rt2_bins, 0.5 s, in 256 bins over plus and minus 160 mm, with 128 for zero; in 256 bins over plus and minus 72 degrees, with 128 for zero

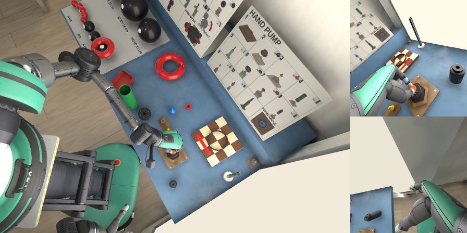R 321 -116 882, 52 55 -65, 21 -83 -52, 96, tips 15 -12 123, 21 106 124, 4 106 125, -13 107 122, -28 104 102. L 453 164 813, 3 -13 -99, -97 -24 0, 0, tips 15 -35 124, 16 -53 126, 6 -45 63, -11 -43 56, -22 -42 51. Camera 474 12 1759, -3 30 -95, 100 10 0

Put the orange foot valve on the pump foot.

0 128 128 128 128 128 128 0 128 128 128 128 128 128 128 128 128 128 128 128 128 128 128 127 128 117 130 129 128 255 128 128 128 128 128 128 128 128 128 128 128 128 128 128 128
